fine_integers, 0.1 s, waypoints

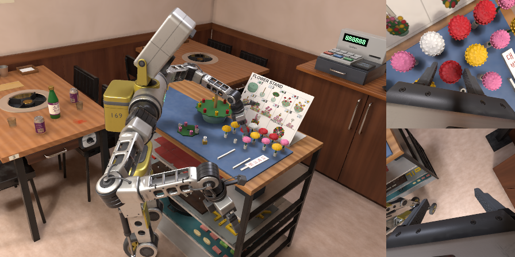R 363 -486 219, 37 21 -91, 49 -87 0, 110. L 532 334 67, 42 0 -91, 0 -100 0, 62. Base. Camera 221 -1285 1000, 1 86 -51, 100 3 7
36315,-48623,21876,-28686,-7440,-6374,11000,53179,33378,6673,30663,15,6803,6174,0,0,0

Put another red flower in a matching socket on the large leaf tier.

36301,-48628,21876,-28672,-7501,-6436,11000,53135,33369,6609,30680,-7,6755,6174,-2,-1,3
